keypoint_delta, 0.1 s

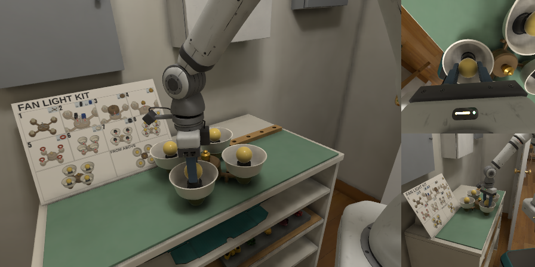R -42 323 468, 0 100 0, 2 0 100, 43. Base. Camera 429, -3 43 90, 100 7 0

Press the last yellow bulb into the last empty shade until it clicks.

R500506500500499510500499490 B500500500
